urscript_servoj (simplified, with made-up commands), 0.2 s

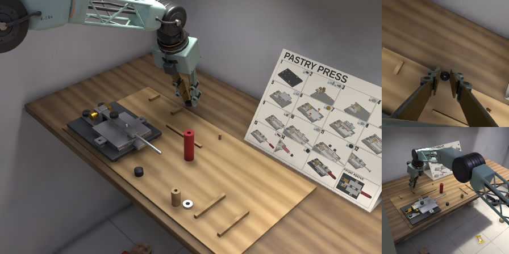R joints 1 75 37 4 51 -20, 1229 -3 61, 31 5 -95, 29 -96 5, 26. Torso joints 153. Base. Camera 382 -864 844, 56 57 -60, 71 -70 0
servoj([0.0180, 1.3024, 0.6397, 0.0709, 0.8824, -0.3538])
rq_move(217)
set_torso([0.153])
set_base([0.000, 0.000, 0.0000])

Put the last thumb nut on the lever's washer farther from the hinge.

servoj([0.0217, 1.2664, 0.6425, 0.0792, 1.0142, -0.6592])
rq_move(229)
